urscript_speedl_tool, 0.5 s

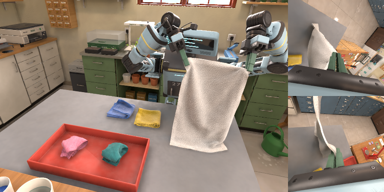R 193 263 745, 33 74 -59, -31 -51 -80, 3. L 436 260 684, -22 81 -55, 3 -55 -83, 4. Base. Camera 1476, 1 50 86, 100 -2 0

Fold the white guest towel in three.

speedl(in_tool([-0.032, -0.134, 0.025, 0.34, 0.03, 0.10]), a=5) # right
rq_move(253) # right
speedl(in_tool([0.029, -0.133, 0.022, 0.34, 0.11, 0.03]), a=5) # left
rq_move(255) # left
set_base([0.000, 0.000, 0.000])
